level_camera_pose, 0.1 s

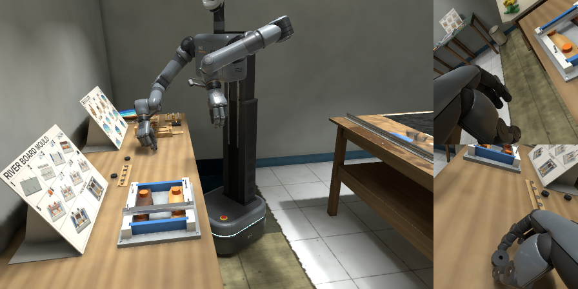R -330 563 1439, 34 94 -1, -18 5 -98, 12, tips 17 26 123, 25 64 125, 6 45 67, -13 41 60. L -13 374 1220, -1 100 0, -36 0 93, 39, tips 17 -19 124, 26 -75 125, 6 -74 125, -13 -40 66. Base. Camera 590, -1 36 93, 100 2 0
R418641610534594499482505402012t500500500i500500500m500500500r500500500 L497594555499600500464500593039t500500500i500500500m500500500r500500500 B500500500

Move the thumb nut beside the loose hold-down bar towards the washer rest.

R418642610534594499482505402000t501504499i500495499 Lt500501500i500499500
